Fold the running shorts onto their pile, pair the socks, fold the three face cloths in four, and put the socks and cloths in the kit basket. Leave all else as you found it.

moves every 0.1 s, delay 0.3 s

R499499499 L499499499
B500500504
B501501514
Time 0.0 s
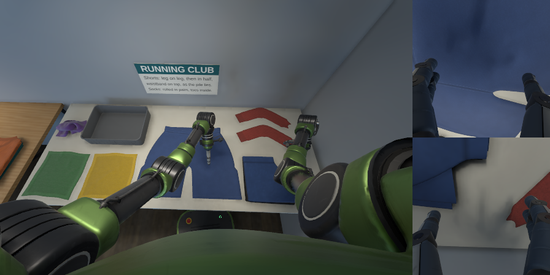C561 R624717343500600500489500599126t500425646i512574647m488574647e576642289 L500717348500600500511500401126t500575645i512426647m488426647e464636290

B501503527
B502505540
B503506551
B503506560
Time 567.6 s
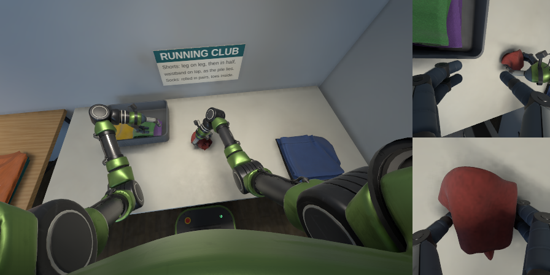C561 R492715365492599511578499562063t500460645i512540647m488540646e538645289 L429672362539590520590459512058t500538645i512463647m488463646e427647271

Rt500502500m500496500
Rt500497501i500501501m500501501
Rt500492502i500506501m500506501
Rt500492502i500507501m500507501
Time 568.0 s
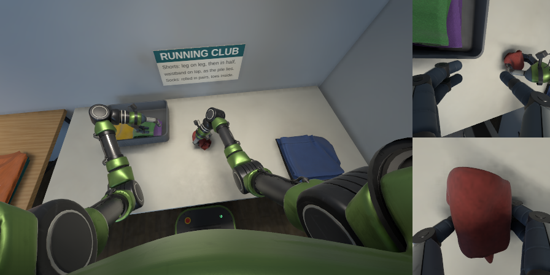C561 R492715365492599511578499562041t500472644i512530646m488530646e538645289 L429672362539590520590459512058t500538645i512463647m488463646e427647271

Rm500506500
Rt500497500m500503500
Rm500501500
hold
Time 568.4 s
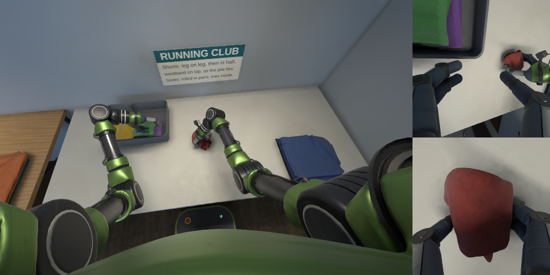C561 R492715365492599511578499562051t500466646i512534647m488534647e538645289 L429672362539590520590459512058t500538645i512463647m488463646e427647271

Rt500503500i500498500m500498500
Rt500509498i500494499m500494499
Rt500513497i500490498m500490498
Rt500514497i500489498m500489498
Rt500511498i500491499m500491499
Rt500505500
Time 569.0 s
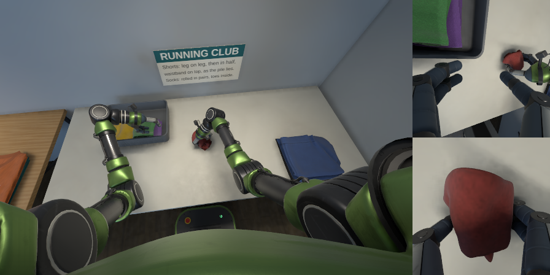C561 R492715365492599511578499562048t500468645i512533646m488534646e538645289 L429672362539590520590459512058t500538645i512463647m488463646e427647271

Rt500501500i500498500m500498500
Rt500495502i500502501m500502501
Rt500491502i500506501m500505501
Rt500491502i500507501m500506501
Ri500505501m500504501
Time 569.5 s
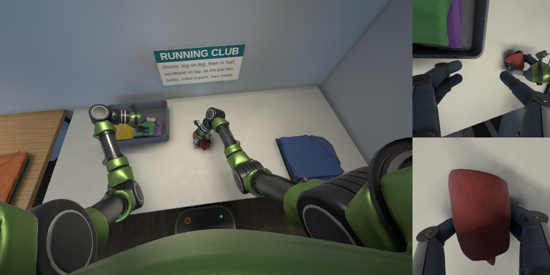C561 R492715365492599511578499562028t500479643i512523645m488524645e538645289 L429672362539590520590459512058t500538645i512463647m488463646e427647271

hold
hold
hold
hold
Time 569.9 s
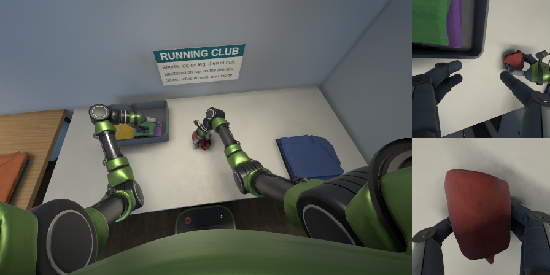C561 R492715365492599511578499562044t500469645i512530646m488530646e538645289 L429672362539590520590459512058t500538645i512463647m488463646e427647271

Rt500501500i500498500m500498500
Rt500504500i500497500m500497500
Rt500509498i500493499m500493499
Rt500513497i500490498m500490498
hold
Rt500506499
Rt500502500i500497500m500497500
Rt500499501i500499501m500499501
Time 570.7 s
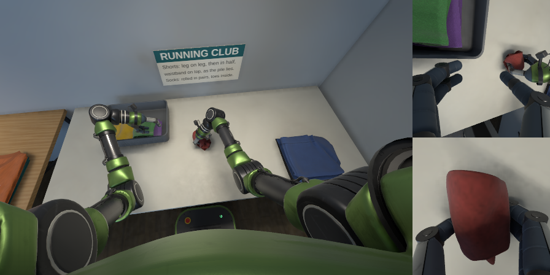C561 R492715365492599511578499562027t500479644i512523645m488523645e538645289 L429672362539590520590459512058t500538645i512463647m488463646e427647271

Rt500496501i500502501m500502501
Rt500494502i500504501m500504501
Ri500504501m500504501
Rt500496502
Rt500498500
Rt500499500
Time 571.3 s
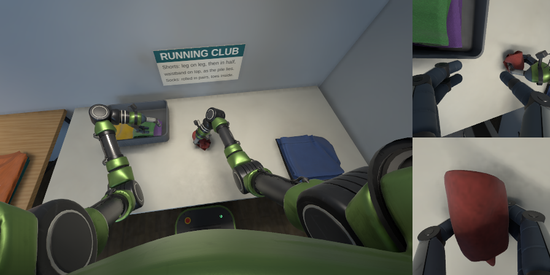C561 R492715365492599511578499562027t500478644i512522646m488522646e538645289 L429672362539590520590459512058t500538645i512463647m488463646e427647271

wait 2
R500497499
R500493499500500501500
R501488499501501501500
R501485499
R501483499501501501500
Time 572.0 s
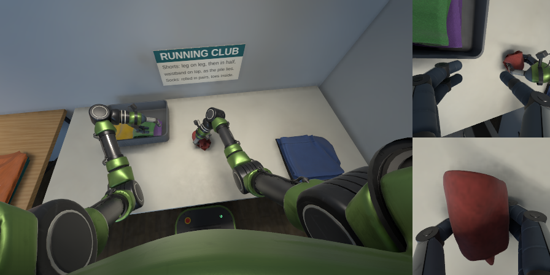C561 R492714365492599511578500562033t500474645i512524647m488524647e538645289 L429672362539590520590459512058t500538645i512463647m488463646e427647271

R501483499501501501500
R501483499
R501484499501501501500
R500485499
